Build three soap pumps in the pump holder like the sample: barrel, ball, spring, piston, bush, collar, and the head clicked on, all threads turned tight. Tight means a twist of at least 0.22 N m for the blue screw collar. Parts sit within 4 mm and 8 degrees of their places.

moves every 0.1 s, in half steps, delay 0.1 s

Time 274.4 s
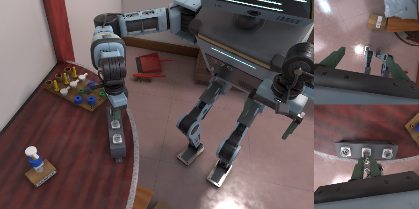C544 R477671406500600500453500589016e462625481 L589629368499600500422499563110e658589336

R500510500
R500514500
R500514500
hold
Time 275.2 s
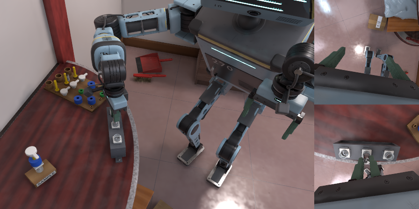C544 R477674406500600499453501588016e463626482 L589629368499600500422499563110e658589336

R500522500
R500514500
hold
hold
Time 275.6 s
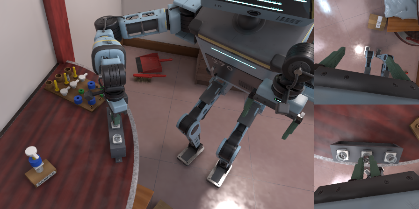C544 R477678406500600500453500589016e463628482 L589629368499600500422499563110e658589336

hold
R500500500500500500509
hold
hold
hold
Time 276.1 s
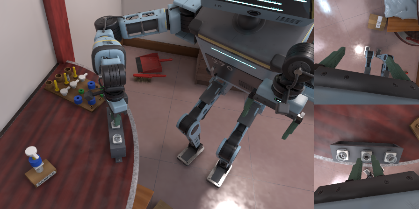C544 R477678406500600500453500588025e463628482 L589629368499600500422499563110e658589336

R500492500
R500478500
R487472516501498502503
R462478545501494502500
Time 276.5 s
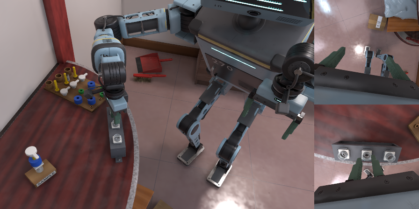C544 R477675406500600500453500588025e463627482 L589629368499600501422499563110e658589336

R440488567500492500500e491480575
R430500579501490497500e495480586
R426506585502488499500
R425510588500488500500
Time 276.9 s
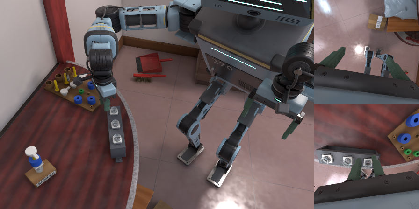C544 R464673421500600500447500585028e461623496 L589629368499600501422499563110e658589336

R425508588500488500500
R424508586502490499500
R424508586502490499500
R424508586500488500500
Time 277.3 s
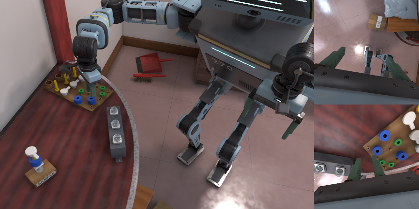C544 R447675441500600500440500580028e464621514 L589629368499600501422499563110e658589336

R424508586501488502500
R424510586501488502500
R424508586500488500500
R425508588500488500500
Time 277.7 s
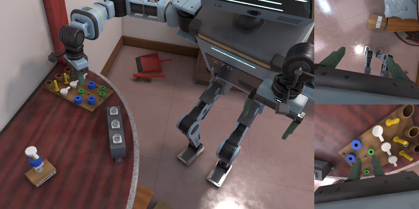C544 R432677458500600500434500575028e468618526 L589629368499600501422499563110e658589336

R426508585502490499500
R432508578502490499500
R443506563501492502500
R463504543501494502500
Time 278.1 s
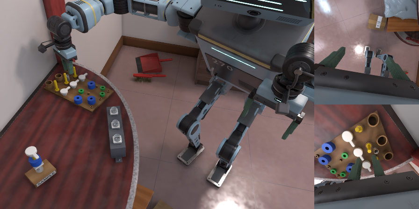C544 R415679478501600500427501569028e470617531 L589629368499600501422499563110e658589336

R480502521
R492500507
hold
hold
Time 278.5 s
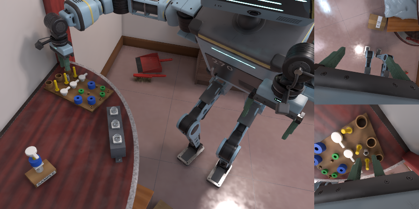C544 R411679483500600500426500567028e470617532 L589629368499600501422499563110e658589336

R500512500
R500528500
R502544499e499502496
R502550499
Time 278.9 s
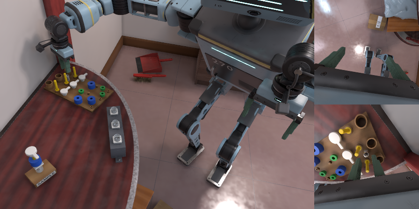C544 R411682483500600500426500567028e470617531 L589629368499600500422499563110e658589336

R501538497
R502526499
R500512500
hold
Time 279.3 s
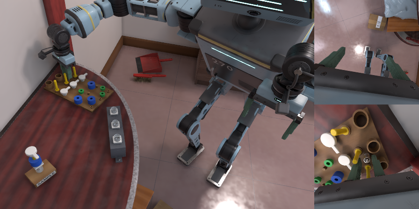C544 R411691482500600500426500568028e469618530 L589629368499600500422499563110e658589336

R500500500
R500500500500498500487
hold
hold
hold
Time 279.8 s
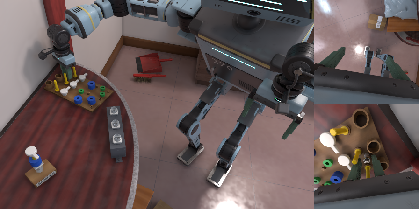C544 R411691482500600500426500567028e469619530 L589629368499600500422499563110e658589336

hold
hold
R500500500500500500497
hold
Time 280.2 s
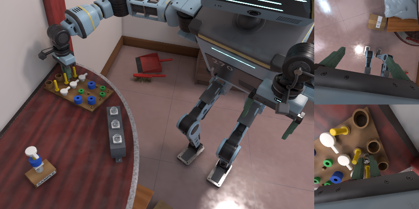C544 R411691482500600500426500567016e469619530 L589629368499600500422499563110e658589336

R500500500500500500496
R500500500500500500509
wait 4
R500484500
R500464500
R500434500
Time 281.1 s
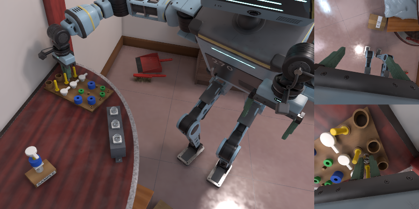C544 R411690482500600500426500567016e469618530 L589629368500600501422499563110e658589336

R501410497
R515400483
R534410467500502500500
R557444448
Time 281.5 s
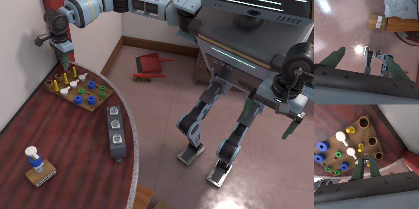C544 R412672481500600500426500567016e470615532 L589629368500600500422499563110e658589336

R575482429
R584504419
R586510419
R586512419e486506471
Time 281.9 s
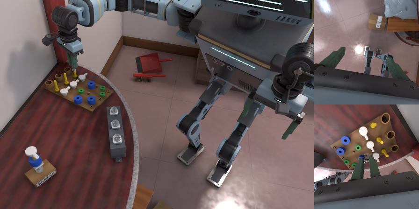C544 R425665469499600500426499567016e470614531 L589629368500600500422499563110e658589336

R586514419e483504464
R586512419e482512453
R587512421e481516447
R585510421
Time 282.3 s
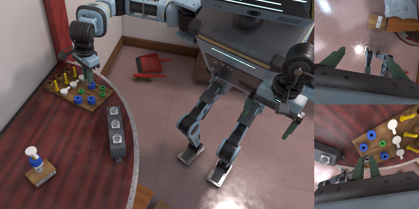C544 R447668448499600501426499567016e466617523 L589629368500600501422499563110e658590336

R583510420500498500500
R580512424
R574510430
R554506451497500499500
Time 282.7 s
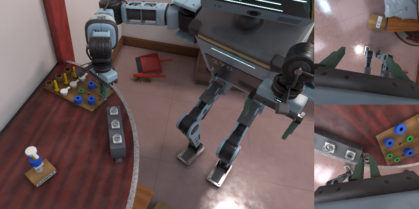C544 R463670433499600501426499567016e462621507 L589629368500600500422499563110e658589336

R533504470
R514502486
R505500496500500500500
hold
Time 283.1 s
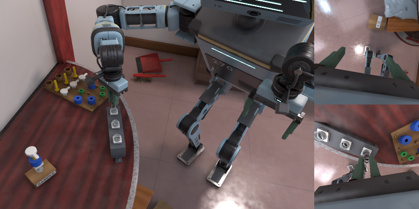C544 R474671423500600500426500567016e461623499 L589629368499600500422499563110e658589336

hold
R498504501
R500510500
R500514500
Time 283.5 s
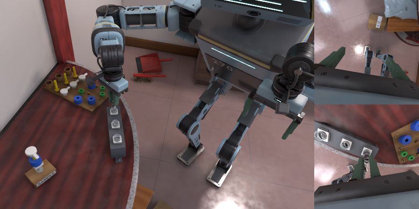C544 R474672423500600500426499567016e462624499 L589629368499600500422499563110e658589336

R500514500
hold
hold
hold
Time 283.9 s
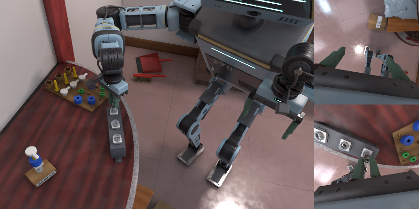C544 R474674423500600500426500567016e462625499 L589629368499600501422499563110e658590336

R500512500
R500522500
R500520500
R500514500
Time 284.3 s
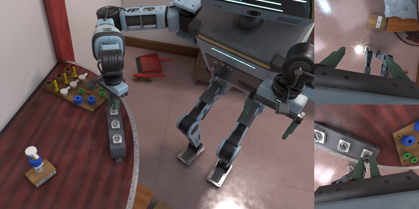C544 R474677423500600501426499567016e462625499 L589629368499600500422499563110e658590336

hold
hold
hold
R500500500500500500510
hold
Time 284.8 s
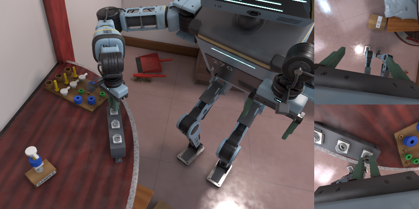C544 R474678423500600500426499567016e462626499 L589629368499600500422499563110e658590336

hold
hold
R500492500
R500478500
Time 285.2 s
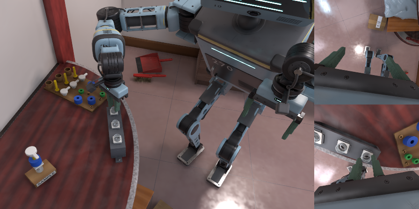C544 R474678423500600500426499567026e462626499 L589629368499600500422499563110e658590336

R487472516500500500496e498480518
R465478542e501476547
R446488564e506478571
R434498578
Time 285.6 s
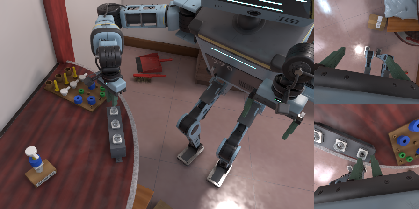C544 R470674427500600500426499567022e462623504 L589629368499600501422499563110e658589336

R430504584
R428506584
R429508586
R428508584
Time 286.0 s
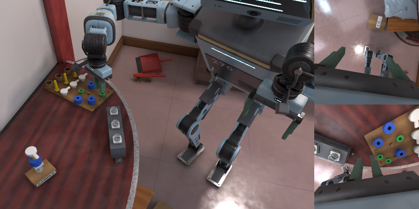C544 R455674445500600500426500567022e466619522 L589629368499600501422499563110e658589336

R428508584
R427506587
R429506586
R428506584
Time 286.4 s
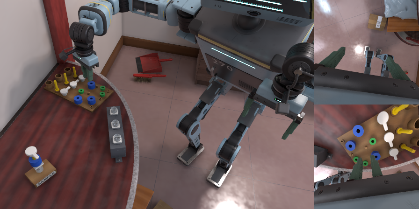C544 R439676464500600500426500567022e471615535 L589629368499600501422499563110e658589336

R429506582
R433506576
R447506562
R465504542
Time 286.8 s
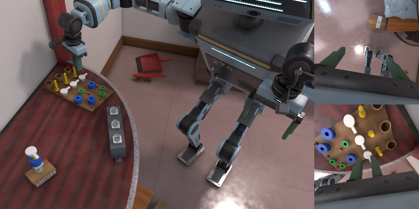C544 R423677483500600500426500567022e475612540 L589629368499600501422499563110e658589336

R483502522
hold
R498500501
hold
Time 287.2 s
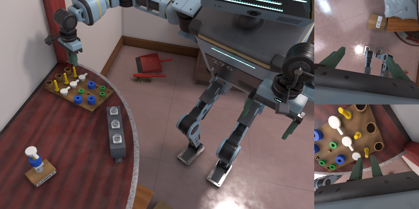C544 R418677489500600500426500567022e475612541 L589629368499600500422499563110e658589336

hold
R500510500
R500522500
R500532500
R500538500
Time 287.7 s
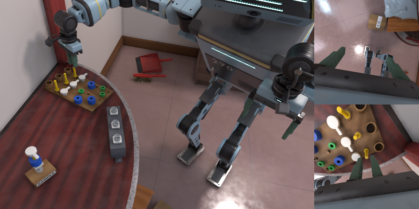C544 R418680489500600500426500567022e475612540 L589629368499600500422499563110e658589336

R500532500
R500520500
R500510500
hold
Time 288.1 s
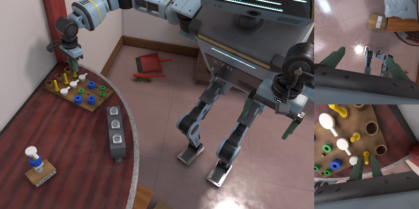C544 R418686489499600500426500567022e474614539 L589629368499600500422499563110e658589336

hold
R500500500499500498485
hold
hold
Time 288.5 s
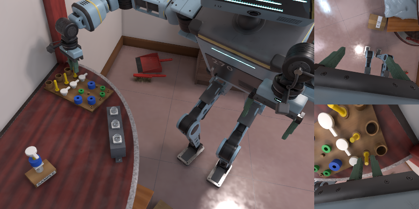C544 R418687489500600500426500567022e474614539 L589629368499600500422499563110e658589336

hold
hold
R500500500503500501497
R500500500503500501504
R500500500500500500500
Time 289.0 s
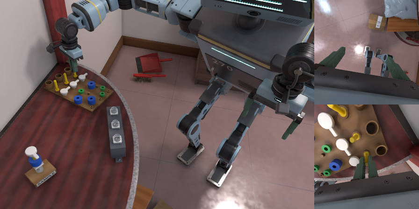C544 R418687489500600500426500567009e474614539 L589629368499600500422499563110e658589336

hold
hold
hold
R500482500
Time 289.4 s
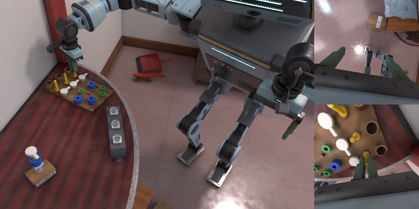C544 R418687489500600500426500567009e474614539 L589629368499600500422499563110e658589336

R501462497
R509436486
R521422466
R541440434
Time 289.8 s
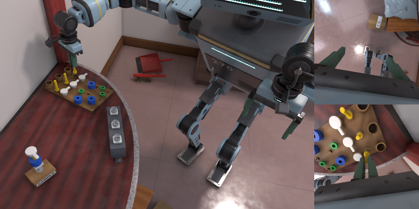C544 R419679487500600500426500567009e475612540 L589629368500600500422499563110e658589336

R558472406
R566492395e474512461
R568496394
R566494395
